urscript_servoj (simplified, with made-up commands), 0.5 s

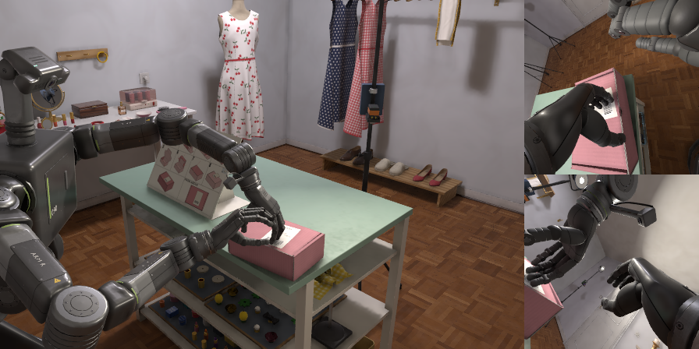R joints 69 43 -83 108 -45 -55 90, 626 -112 977, 94 3 -34, 31 33 89, 31, tips 15 24 125, 21 70 126, 4 70 125, -13 71 121, -28 72 110. L joints 103 13 -102 66 87 -64 35, 611 14 901, -21 8 -97, -91 35 22, 69, tips 15 -5 125, 21 -88 126, 4 -89 125, -13 -89 122, -27 -89 109. Torso joints 229. Base. Camera 556 -1068 1516, 6 93 -37, 100 -6 0
right: servoj([1.1996, 0.7468, -1.4514, 1.8803, -0.7903, -0.9548, 1.5663])
right: rq_move(172)
right: set_thumb([0.015, 0.024, 0.125])
right: set_index([0.021, 0.070, 0.126])
right: set_middle([0.004, 0.070, 0.125])
right: set_ring([-0.013, 0.071, 0.121])
right: set_little([-0.028, 0.072, 0.110])
left: servoj([1.8062, 0.2207, -1.7746, 1.1592, 1.5186, -1.1109, 0.6151])
left: rq_move(73)
left: set_thumb([0.015, -0.005, 0.125])
left: set_index([0.021, -0.088, 0.126])
left: set_middle([0.004, -0.089, 0.125])
left: set_ring([-0.013, -0.089, 0.122])
left: set_little([-0.027, -0.089, 0.109])
set_torso([0.229])
set_base([0.000, 0.000, 0.0000])

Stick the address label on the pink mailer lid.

right: servoj([1.1992, 0.7487, -1.4510, 1.8823, -0.7899, -0.9544, 1.5661])
right: rq_move(144)
right: set_thumb([0.015, 0.017, 0.125])
right: set_index([0.021, 0.077, 0.126])
right: set_middle([0.004, 0.077, 0.125])
right: set_ring([-0.013, 0.078, 0.121])
right: set_little([-0.027, 0.079, 0.110])
left: servoj([1.8346, 0.2356, -1.7620, 1.1776, 1.5444, -1.1480, 0.6118])
left: rq_move(29)
left: set_thumb([0.015, 0.004, 0.125])
left: set_index([0.021, -0.100, 0.125])
left: set_middle([0.005, -0.102, 0.126])
left: set_ring([-0.013, -0.098, 0.122])
left: set_little([-0.027, -0.097, 0.106])
set_base([0.000, 0.000, -0.0001])
